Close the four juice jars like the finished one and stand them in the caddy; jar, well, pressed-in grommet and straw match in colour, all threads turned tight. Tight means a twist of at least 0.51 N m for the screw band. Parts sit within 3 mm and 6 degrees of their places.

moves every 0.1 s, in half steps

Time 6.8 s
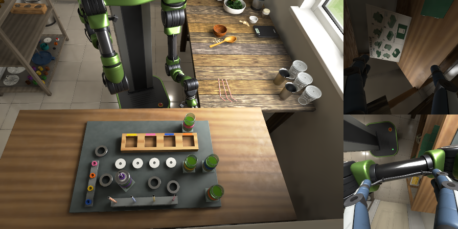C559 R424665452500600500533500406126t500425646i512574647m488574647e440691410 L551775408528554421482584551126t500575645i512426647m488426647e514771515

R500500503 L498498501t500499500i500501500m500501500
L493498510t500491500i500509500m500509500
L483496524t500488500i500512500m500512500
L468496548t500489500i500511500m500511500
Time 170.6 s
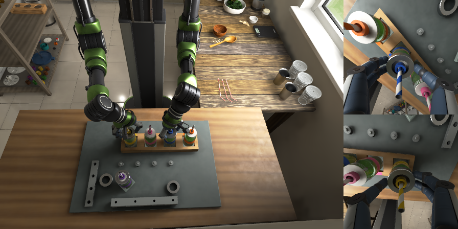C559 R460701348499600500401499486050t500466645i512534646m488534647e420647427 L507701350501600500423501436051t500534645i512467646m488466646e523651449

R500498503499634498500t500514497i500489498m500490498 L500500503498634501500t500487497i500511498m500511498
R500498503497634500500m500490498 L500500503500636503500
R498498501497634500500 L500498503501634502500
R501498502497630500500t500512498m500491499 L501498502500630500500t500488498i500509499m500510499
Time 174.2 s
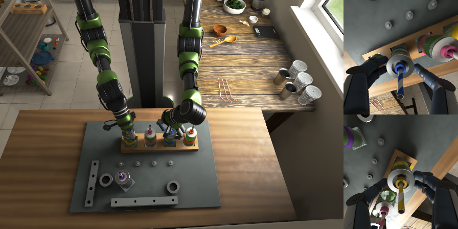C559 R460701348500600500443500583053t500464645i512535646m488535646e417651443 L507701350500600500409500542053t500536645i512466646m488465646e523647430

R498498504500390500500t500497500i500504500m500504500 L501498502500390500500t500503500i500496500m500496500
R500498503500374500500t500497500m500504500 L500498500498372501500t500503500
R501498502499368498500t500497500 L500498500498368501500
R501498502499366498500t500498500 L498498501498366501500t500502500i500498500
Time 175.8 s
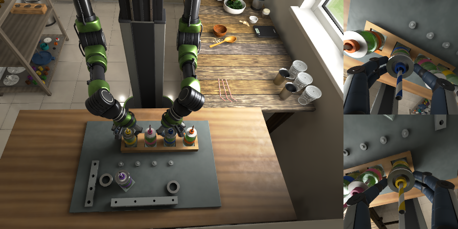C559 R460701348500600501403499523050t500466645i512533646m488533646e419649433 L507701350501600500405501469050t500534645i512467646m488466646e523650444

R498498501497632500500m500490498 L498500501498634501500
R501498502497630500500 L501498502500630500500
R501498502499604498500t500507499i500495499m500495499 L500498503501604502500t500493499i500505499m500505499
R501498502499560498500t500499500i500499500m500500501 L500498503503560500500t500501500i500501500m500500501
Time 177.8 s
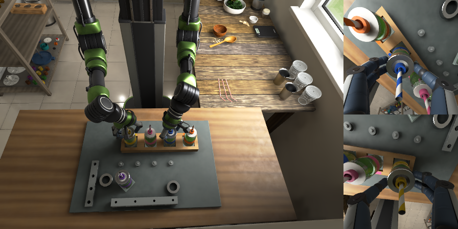C559 R460701348499600500402499480050t500466645i512533647m488534646e421647427 L507702350500600500427500432050t500534645i512466646m488466646e523651450

R500498503499634498500t500514497i500489498m500489498 L500498503498634501500t500486497i500510498m500510498
R500498503499634498500 L500498503498636501500i500510498m500510498
R500498503499632498500 L500498503500634500500
R500498503497630500500m500489498 L500498500500630500500
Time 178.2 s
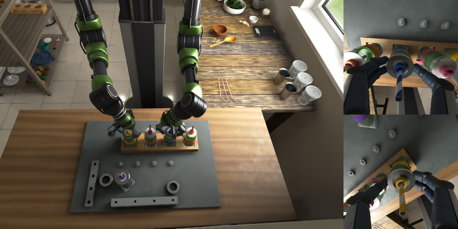C559 R460701348500600501419499558050t500466645i512533647m488533646e418650439 L507702350501600499400501508050t500533645i512466646m488466646e524649438

R500498500497608500500 L498498501501608502500
R500498500497566500500 L500498503501566502500
R500498500497528500500
hold
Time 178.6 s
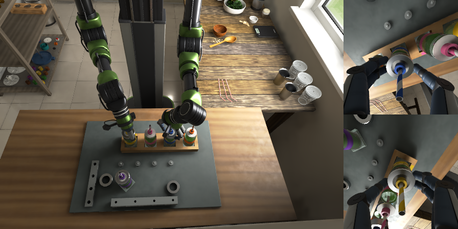C559 R460702348500600500447500585050t500466645i512533647m488533646e417651443 L507702350500600499411500545050t500533645i512466646m488466646e523647429

hold
hold
hold
hold
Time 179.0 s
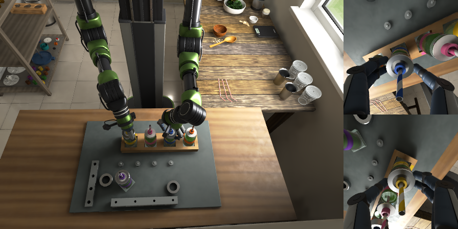C559 R460702348500600500447500585050t500466645i512533647m488533646e417651443 L507702350500600500411500545050t500533645i512466646m488466646e523647429

R498498504
R498498504500500500500
hold
hold
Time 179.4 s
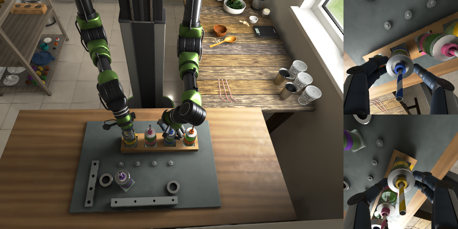C559 R460702348500600500447500585050t500466645i512533647m488533646e417651443 L507702350500600500411500545050t500533645i512466646m488466646e523647429

Rt500511498i500491499m500491499 Lt500490498i500508499m500508499
R500498503500490500500t500504500i500497500m500497500 L498498501500490500500t500496500i500503500m500503500
R500498503500454500500t500499500i500501500m500501500 L498498501500454500500t500501500i500499500m500499500
R500498503500412500500t500498500i500502500m500502500 L498498501500412500500t500502500i500498500m500498500
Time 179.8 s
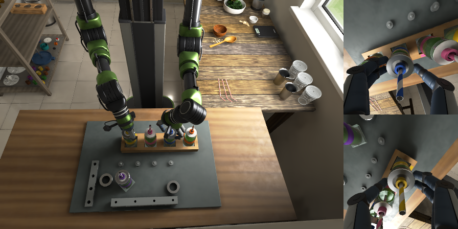C559 R460702348500600500434499576053t500465646i512534647m488534647e417651443 L507702350500600500405500531053t500535645i512465646m488465646e523647430

R500498503500382500500t500497500i500503500m500503500 L500498503500382500500t500503500i500497500m500497500
R500498503499370498500t500497500i500504500m500504500 L500498503500370503500t500503500i500496500m500496500
R501498502499366498500t500496500i500504500m500504500 L501498502498366501500t500503500
R500498500499366498500t500496500 L501498502498366501500t500503500
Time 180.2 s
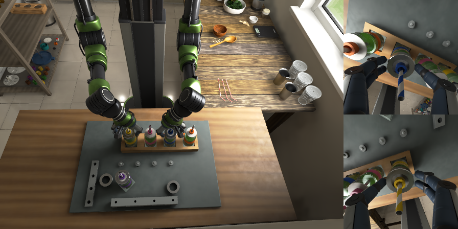C559 R460702349499600500400499506060t500461645i512538647m488538647e419649435 L507702350500600500412501453059t500538645i512462646m488462646e523650443

R500498500500366500500 L500498500498366501500
R498498501500374500500t500504500i500495500m500496500 L498498501498376501500t500496500i500504500m500504500
R500498503502414499500m500495500 L497498500498416501500i500505500m500505500
Lt500495500
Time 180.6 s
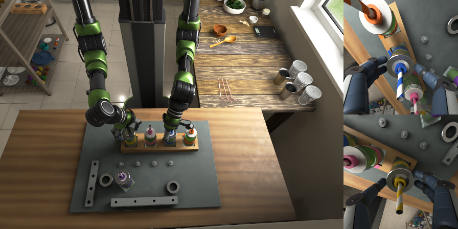C559 R460701349500600500418500443056t500462646i512535647m488536647e422646423 L507702350499600500459500409055t500536645i512465646m488464647e523651452

R500498503500488500500t500505500i500495500m500495500 L500498503497488500500t500501500i500505500m500505500
R500498503500504500500t500502500i500498500m500499500 L498498504499504498500t500498500i500501500m500502500
R498498501500544500500t500507499i500494499m500496499 L498500504500544500500t500493499i500505499m500505499
R498498501500588500500t500511498i500490498m500492499 L498500504502588499500t500486498i500507499m500508499
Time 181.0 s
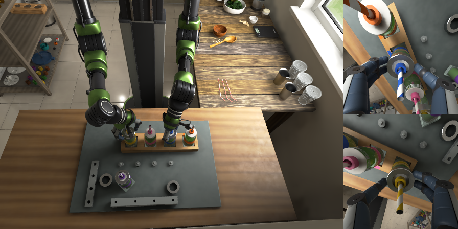C559 R460701348500600500412500453052t500464646i512534647m488533646e422646423 L507702350500600500448500414052t500535645i512466646m488466646e523651452

R498500501500620500500t500513497i500489497m500491498 L500500503500620500500t500486497i500509498m500509498
R501498502500632500500t500514497i500488497m500490498 L500500503498632501500t500486497i500510498m500510498
R501498502499634498500t500514497i500488498 L500500503498634501500
R500498500499634498500 L500500503500634500500
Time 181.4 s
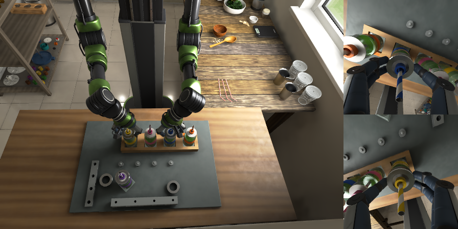C559 R460702348500600501405499530050t500465645i512533647m488532646e419649435 L507702350500600499403500477050t500534645i512467646m488466646e523650443

R498498501497632500500 L500498503500632500500
R500498500497626500500 L500498503503626500500
R500498500497590500500 L500498503501590502500
R500498500497546500500
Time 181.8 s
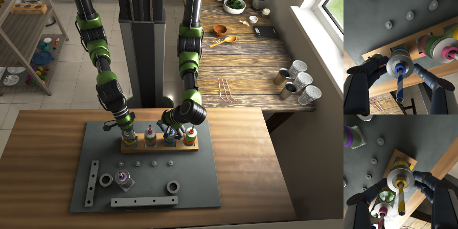C559 R460702348500600500445500583050t500465645i512533647m488532646e417651443 L507702350499600499410500543050t500534645i512467646m488466646e523647430

hold
hold
hold
Rt500511498i500490498m500492499 Lt500489498i500508499m500508499
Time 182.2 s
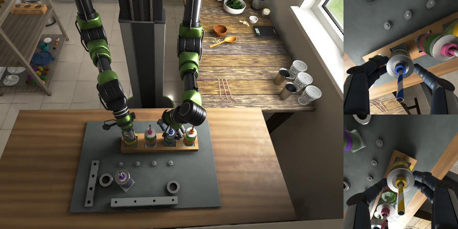C559 R460702348500600500447500585050t500465645i512533647m488532646e417651443 L507702350499600499411500545051t500534645i512467646m488466646e523647429

R501498502500492500500t500504500i500496500m500497500 L500498503500492500500t500496500i500503500m500503500
R500498503500460500500t500499500i500501500m500501500 L500498503500460500500t500501500i500499500m500499500
R500498503500426500500t500498500i500502500m500502500 L500498503500426500500t500502500i500498500m500498500
R500498503500402500500t500497500i500503500m500503500 L498498501500400500500t500503500i500497500m500497500
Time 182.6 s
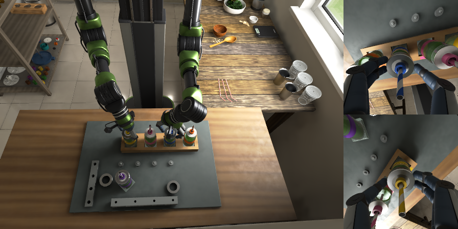C559 R460702348499600501426499567054t500463645i512535647m488534646e418650442 L507702350500600500402500518054t500536645i512465646m488464646e523648432

R500498503499392498500t500496500i500504500m500504500 L498498501500390500500t500504500i500496500m500496500
R501498502499390498500t500496500i500505500m500505500 L500500500500388500500m500497500
R501498502499388498500 L501500502498388501500
R500498500500388500500t500499500i500502500 L500498503498388501500m500499500
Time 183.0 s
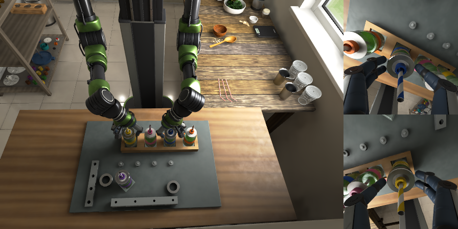C559 R460702349500600500400500505062t500459645i512539647m488539646e419649434 L507702350500600500413500451061t500539645i512462646m488461646e523650443

R498498501500396500500t500504500i500495500m500495500 L498498501498394501500t500496500i500504500m500504500
R498498501500428500500t500508500i500493500m500493500 L498498501498428501500t500493500i500506500m500507500
Rt500509499i500493499 L498498501t500491499i500507499
Rt500502500i500497500m500498500 Lt500498500i500503500m500502500
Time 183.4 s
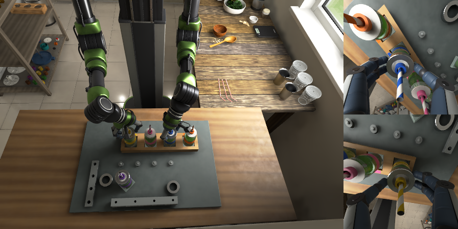C559 R460702348500600500406500465052t500465645i512534647m488534647e421647426 L507702350500600500439500421052t500535645i512466646m488465647e523651450

R500498503500498500500t500502500i500498500m500498500 L500498503500498500500t500494499i500505499m500505499
Rt500516497i500488498m500488498 Lt500481495i500514497m500515497
R500498503500504500500t500529491i500478494m500478494 L500498503500504500500t500468489i500524494m500525494
R501500502500530500500t500535487i500472492m500473492 L500500503500532500500t500466487i500526493m500527493
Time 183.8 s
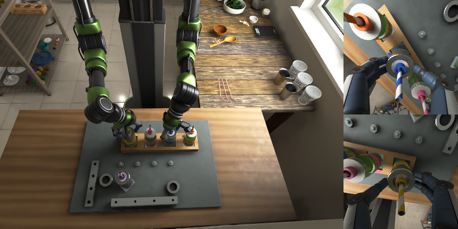C559 R460702348500600500406500466049t500467645i512533647m488533646e421647426 L507702350500600500438500422049t500532644i512467646m488466646e523651450

R501502502500560500500t500533487i500473492m500473492 L500502503499562498500i500528492m500528492
R498502501500582500500t500533487i500471491m500472491 L500502503499584498500
R498500501499586498500 L500500503498588501500
R498500501499574498500 L498500501500574503500
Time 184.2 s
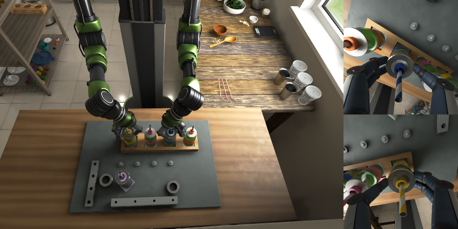C559 R460702348500600500401500513048t500468644i512533646m488533646e419649433 L507702350500600500409500459048t500532644i512467646m488467646e523650445

R500500503499554498500 L498500501500556503500
R500500503499532498500 L498500501500532500500
hold
L500500500500508500500
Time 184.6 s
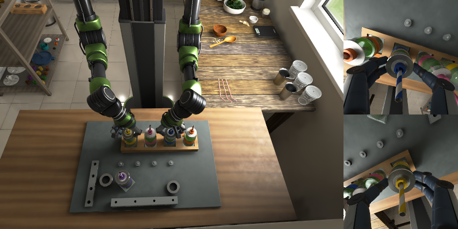C559 R460702348500600500405500530048t500468644i512533646m488533646e418650437 L507702350500600500403500475049t500532644i512466646m488467646e523650441

hold
hold
R500500503500512500500
R500500503500518500500
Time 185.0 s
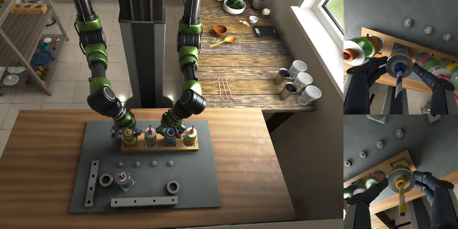C559 R460702348500600499405500532048t500468644i512533646m488533646e418650437 L507702350500600500403500475049t500532644i512466646m488467646e523650441

R500500503500516500500
hold
hold
hold
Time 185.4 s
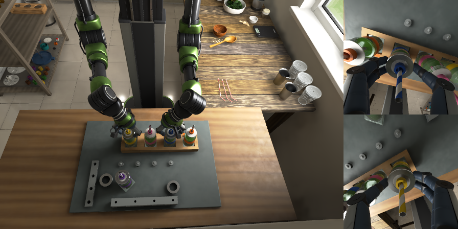C559 R460702348500600500407500536048t500468644i512533646m488533646e418650437 L507702350500600500403500475049t500532644i512466646m488467646e523650441

Rt500517496i500485497m500485497 Lt500483496i500515497m500515497
R498498501t500499500i500499500m500499500 L498498501t500501500i500501500m500501500
Rt500499500i500501500m500501500 Lt500501500i500499500m500499500
R498494501 L498494501
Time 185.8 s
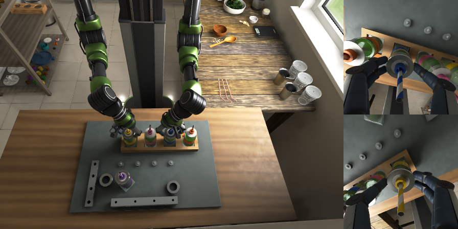C559 R460702348500600500407500537053t500464645i512534647m488534646e418650437 L507702350500600500403500476053t500535644i512465646m488464646e523650441

R498478501t500500499i500502500m500502500 L500478500t500501500i500499500m500499500
R497460500500504500500t500499500i500503500m500503500 L500458497t500502500i500498500m500498500
R490436485500508500500t500495500i500506500m500506500 L502432482500500500500t500506500i500495500m500495500
R481422467500512500500t500494501 L504420460500496500500t500506501i500496500m500496500
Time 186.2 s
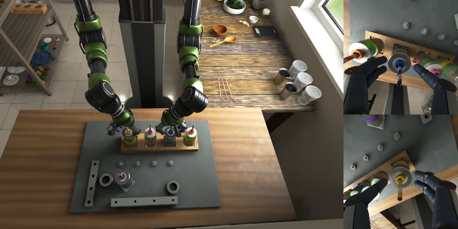C559 R459694347500600500408500540059t500462645i512538647m488538646e418650437 L507694348500600500403500477059t500538644i512462646m488462646e524649439

R466430438500518500500t500496501i500503500 L508428425500492500500
R454450415500524500500i500501500m500501500 L511450399500490500500t500502501m500499500
R445470399500528500500 L511472381500490500500
R442482394500528500500 L512484376500488500500
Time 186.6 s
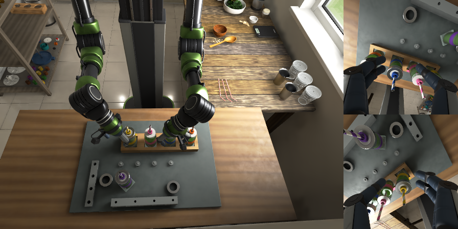C559 R452686334500600500414500551064t500459645i512540647m488540646e419647426 L509686333500600500404500472064t500541645i512460646m488460646e524644423

R442492394500530500500 L511492377500488500500
R440496395500530500500 L512496379497488500500
R444502400498528501500 L512500383497488500500
R445504406497526500500 L513504390497490500500
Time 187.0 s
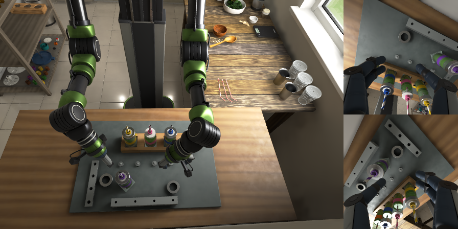C559 R441686312500600501426500567064t500459645i512540647m488540646e418641411 L511686307500600500407500464064t500541645i512460646m488460646e525633403

R458508427497520500500 L509508413497492500500
R471510449498516501500 L506510439497494500500
R485508476 L504508470
L501502492
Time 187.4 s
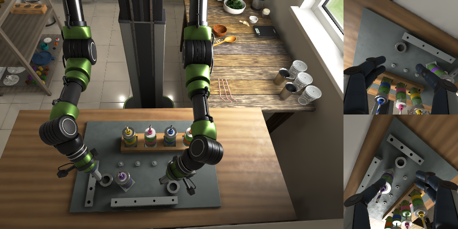C559 R436688303500600500432499573064t500459645i512540647m488540646e417636403 L512688296500600500408500461064t500541645i512460646m488460646e526622390

R500498503
hold
L500498503500500500500
hold
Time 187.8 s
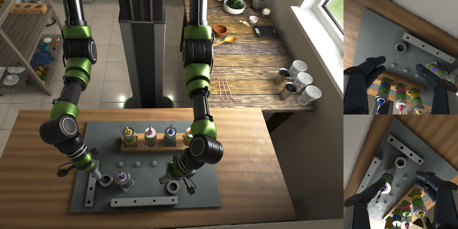C559 R436687303500600500432500573064t500459645i512540647m488540646e417636403 L512687297500600499408500461064t500541645i512460646m488460646e526622390

hold
L500498503
hold
hold
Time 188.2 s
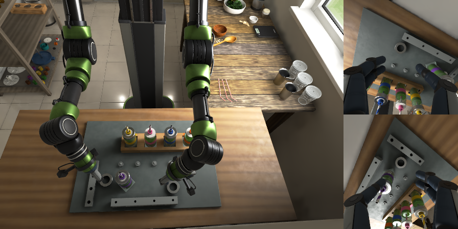C559 R436687303500600500432500573064t500459645i512540647m488540646e417636403 L512688296500600500408500461064t500541645i512460646m488460646e526621390

L499496506
hold
hold
hold
